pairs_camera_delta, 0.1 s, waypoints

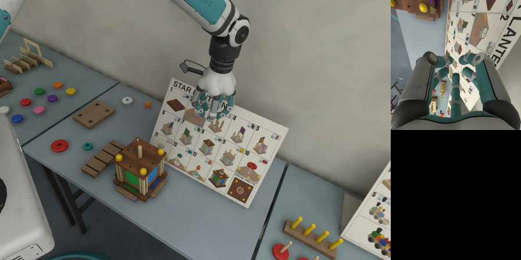R 44 -54 739, -13 70 70, 95 -10 29, 30, tips 0 -23 147, 22 -7 146, 14 18 147, -13 18 146, -22 -7 146. Base. Camera 755, 13 -70 -70

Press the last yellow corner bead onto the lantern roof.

position x=+41 y=-25 z=-7 rotation rx=-0.8 ry=+6.8 rz=+6.5 thumb thumb_x=+0 thumb_y=+0 thumb_z=+0 index index_x=+0 index_y=+0 index_z=+0 middle middle_x=+0 middle_y=+0 middle_z=+0 ring ring_x=+1 ring_y=-1 ring_z=+0 little little_x=+0 little_y=+0 little_z=+0
